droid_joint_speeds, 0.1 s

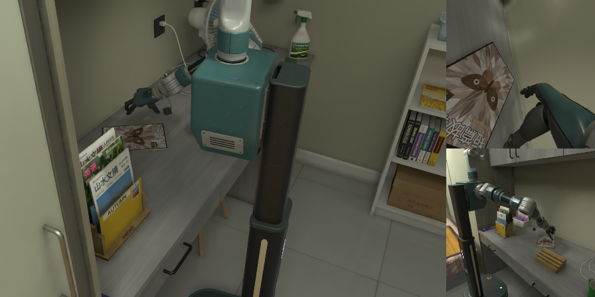R joints 39 75 -78 87 2 -18 47, 521 -480 838, 27 -45 -85, 90 42 6, 96, tips 15 -13 123, 23 106 124, 6 107 126, -10 40 66, -21 39 59. Torso joints 787. Base. Camera -188 965 1808, 20 -79 -58, -96 -28 6

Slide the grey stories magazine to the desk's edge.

[-0.21, -0.19, 0.16, -0.38, -0.24, 0.21, 0.16, 0.00, 0.000, 0.000, 0.000, 0.000, 0.000, 0.000, 0.000, 0.000, 0.000, 0.000, 0.000, 0.000, 0.000, 0.000, 0.000, 0.000, 0.000, 0.000, 0.00]
